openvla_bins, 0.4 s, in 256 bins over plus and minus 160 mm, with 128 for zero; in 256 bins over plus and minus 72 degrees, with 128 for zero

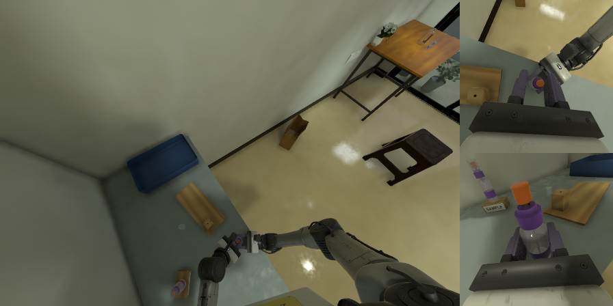R 37 446 821, -100 1 9, 3 -90 44, 38. L 26 385 714, 51 -12 85, 69 64 -33, 32. Base. Camera 986, 0 -44 -90

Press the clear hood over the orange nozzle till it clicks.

128 128 128 128 128 128 2 62 121 149 121 113 108 125 128 128 128
